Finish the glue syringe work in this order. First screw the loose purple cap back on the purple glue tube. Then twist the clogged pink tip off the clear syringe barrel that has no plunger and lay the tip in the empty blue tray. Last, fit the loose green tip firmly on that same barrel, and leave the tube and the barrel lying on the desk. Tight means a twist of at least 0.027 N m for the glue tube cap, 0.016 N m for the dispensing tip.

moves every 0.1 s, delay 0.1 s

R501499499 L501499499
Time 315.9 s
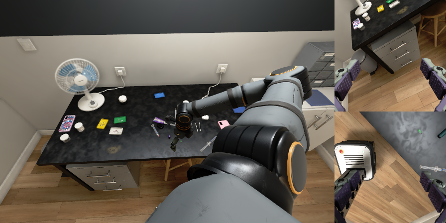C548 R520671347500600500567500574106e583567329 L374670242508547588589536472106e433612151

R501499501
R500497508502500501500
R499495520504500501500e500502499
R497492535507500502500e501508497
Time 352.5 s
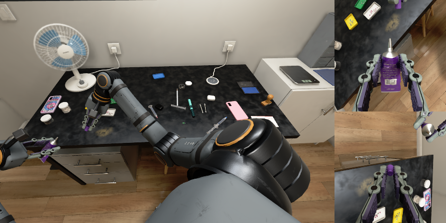C548 R417626340443576468422438493012e504616307 L391630318525573563570531436034e433615229

R479469476517467529500
R480480477513475523500
R481491480509483516500
R484501484505491509500
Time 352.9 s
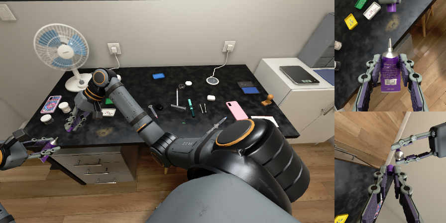C548 R410617333435564459452423457012e502615306 L391630318525573563570531436034e433615229

R488505490
R494504494
hold
R501500499
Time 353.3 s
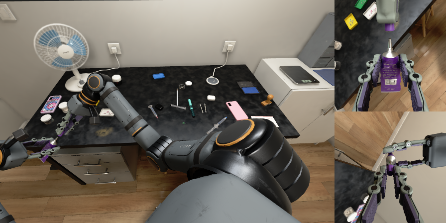C548 R405618328433560456462422450012e499615303 L391630318525573563570531436034e433615229

hold
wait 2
R499499499
R497500498
R494502495
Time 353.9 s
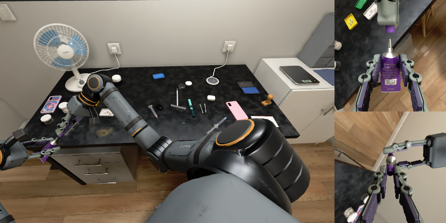C548 R405618328433561456462422451012e499615303 L391630318525573563570531436034e433615229

R492505493
R492507492
R492507493
R494506495
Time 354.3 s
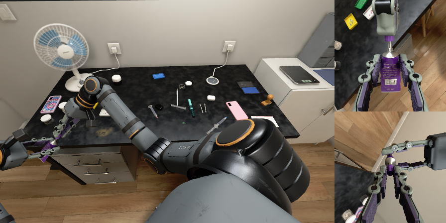C548 R402621326433561456461422451012e497615301 L391630318525573563570531436034e433615229

R495503496
R498502497
hold
hold
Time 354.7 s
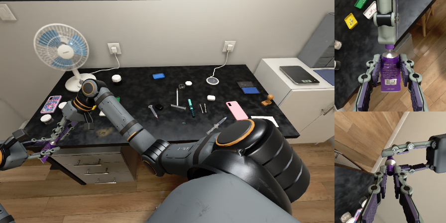C548 R401622325433561456462422450012e497615300 L391630318525574563571530436034e433615229

hold
R500500499
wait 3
R500500499497503498500
R500500499492507495500
R500500499485514490500
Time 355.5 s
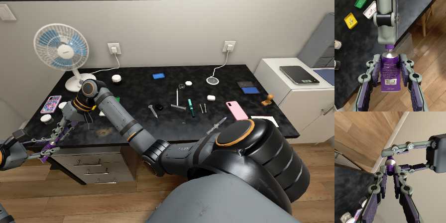C548 R401622325433560456460422453012e497615300 L391630318525574563571530436034e433615229

R500500499478520485500
R500500499471527480500
R500499499464533476500
R500500499459538473500
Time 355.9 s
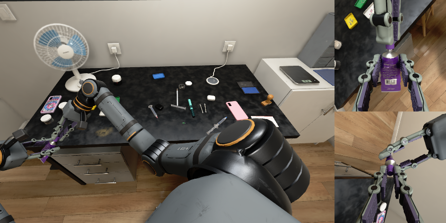C548 R401622325434561456437423489012e496615300 L391630318525573563571530436034e433615229

R500499499457540472500
R500499499457540472500
R500499499457540472500
R500500498456540472500
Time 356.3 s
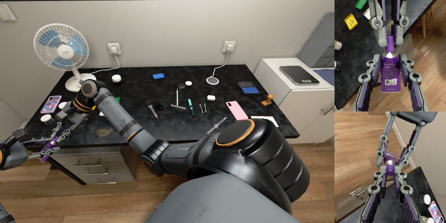C548 R400622325434561456427461556012e496615300 L391630318525573563571531436034e433615229

R499500498456540472500
R499500498456540472500
R499500499456539472500
R499500499456539472500
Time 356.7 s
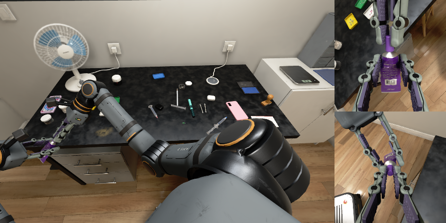C548 R400623325433560456462523590012e496615299 L391630318525574563571531436034e433615229

R500499499457540472500
R500499499457540471500
R500499499457540471500
R499500499456540472500
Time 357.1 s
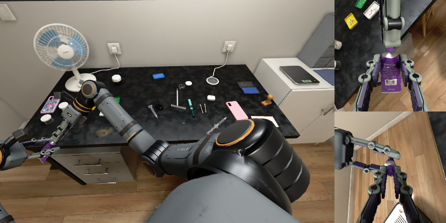C548 R400623325433560456513567573012e496615299 L391630318525574563571531436034e433615229

R499500499456540472500
R500500499456540472500
R500500499456540472500
R500500499457540472500
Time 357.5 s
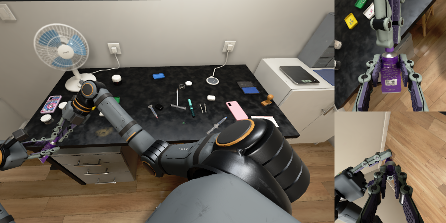C548 R400623325433560456566575503012e496615299 L391630318525574563571531436034e433615229

R500500499457540472500
R500499498456540472500
R500499498456540472500
R500499498456539472500
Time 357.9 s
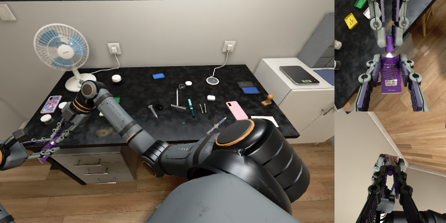C548 R400623325433561457572540444012e496615299 L391630318525574563571531436034e433615229

R499500498456539472500
R500500498456540472500
R500500498457540472500
R500499498465533477500
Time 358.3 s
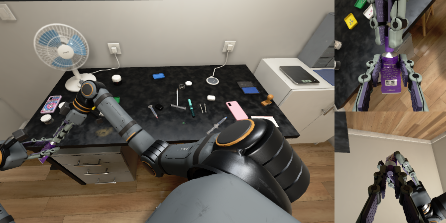C548 R400623325433561456531469410012e496615299 L391630318525574563570531436034e433615229

R500499498479519486500
hold
hold
hold
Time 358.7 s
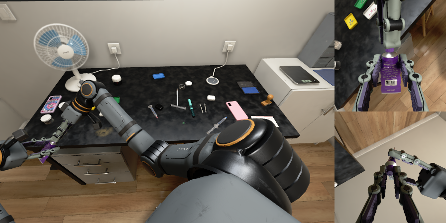C548 R400623325434561457503445417012e496615299 L391630318525574563570531436033e433615229

R500500498500500501510
hold
hold
R500499499
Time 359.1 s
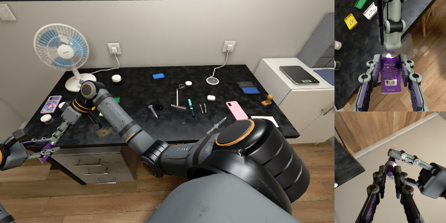C548 R399623324433561457503444417022e496615299 L391630318525573563570531436033e433615229

R501499499503498502500
R501498499515486510500
R501499499530472519500
R501499499540463526500
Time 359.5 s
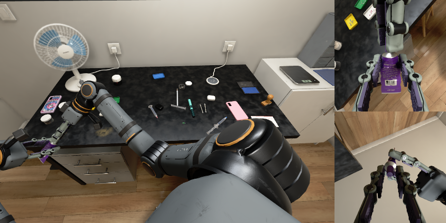C548 R399623324433561457515454413022e496615299 L391630318525573563570531436033e433615229

R501499500543460529500
R501499499544459529500
R501499499544459529500
R501499499545459529500
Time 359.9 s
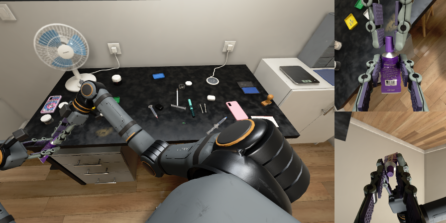C548 R399623324434561456563514424022e496615299 L391630318525573563570531436033e433615229

R501498499544459529500
R501498500544459529500
R501499499544459529500
R501499500545459529500
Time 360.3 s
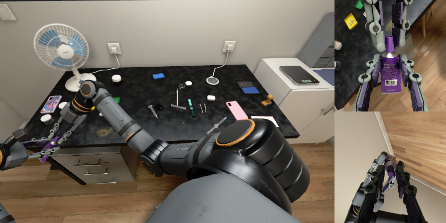C548 R399623325434561456573567484022e496615299 L391630318525573563570531436033e433615229

R501499499545459529500
R501499499544459529500
R501499499544459529500
R501499499544459529500
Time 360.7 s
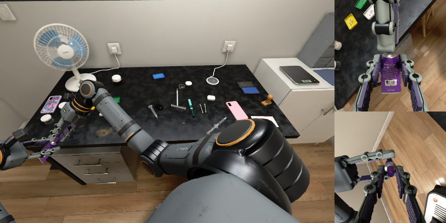C548 R400623325435562456535576554022e495615299 L391630318525573563570531436033e433615229

R501499499545459529500
R500499499544459529500
R500499499544459529500
R501499500544459529500
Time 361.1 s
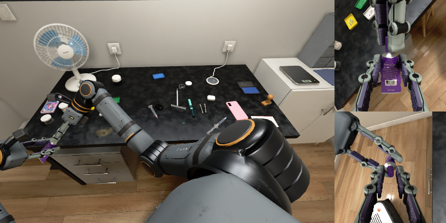C548 R399623324435562456475536590022e495615299 L391630318525573563570531436033e433615229

R501499500545459529500
R501499499545459529500
R501498499542462528500
R501499499529473519500
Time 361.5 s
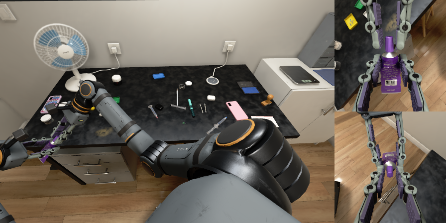C548 R399623324434562457428466561022e496615299 L391630318525573563570531436033e433615229

R501499499514487510500
R501499499504496503500
R501499499501500501487
R501499500500500500500
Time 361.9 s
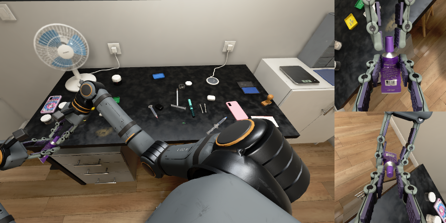C548 R399623324434561457426453547022e496615299 L391630318525573563570531436033e433615229

hold
hold
hold
hold
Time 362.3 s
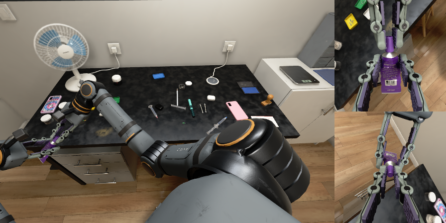C548 R400623325434561457426453547012e496615299 L391630318525573563571531436033e433615229

R501498499498503498500
R501498499485514490500
R500499499471527481500
R500499499461536475500
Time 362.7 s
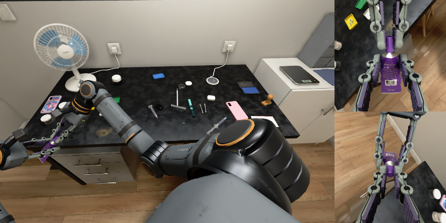C548 R400623325434562457428463559012e496615299 L391630318525573563571531436033e433615229

R500499499458539473500
R501498499458540472500
R501498499457540472500
R501498499457540472500
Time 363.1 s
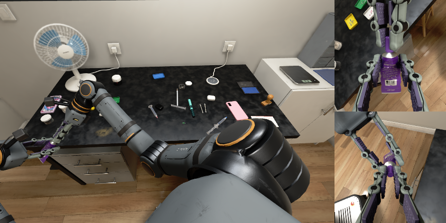C548 R400623324435562457469530590012e495615299 L391630318525573563570531436033e433615229

R500499499457540472500
R500499499457540472500
R500499499457540472500
R501499499457540473500
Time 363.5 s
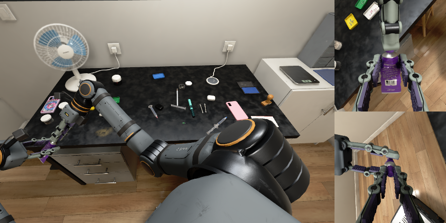C548 R399623324435562456528573562012e495614299 L391630318525573563571531436033e433615229

R501499499457540473500
R501499499457540472500
R500499499457540472500
R500499499457540472500
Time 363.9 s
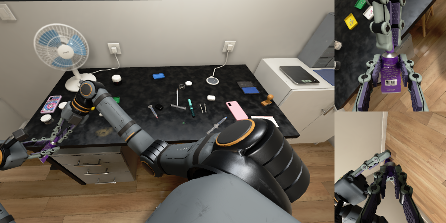C548 R399623324435561456567574504012e495615299 L391630318525573563570531436033e433615229

R500499499457540472500
R501499499457540472500
R501499499457540472500
R501499499457540472500
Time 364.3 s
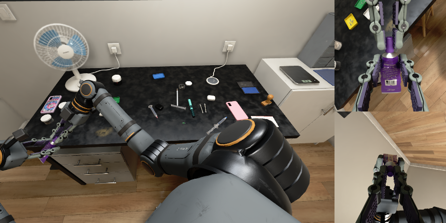C548 R399623324434561456572532438012e496615299 L391630318525573563570531436033e433615229

R500499499458540472500
R500499499461537474500
R500499499464534477500
R501499499469529481500
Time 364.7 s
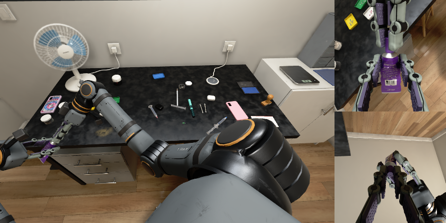C548 R399623324434561456535473410012e496615299 L391630318525573563570531436033e433615229

R501499499475523484500
R501499499485515490500
R500499499493507495500
R500499499
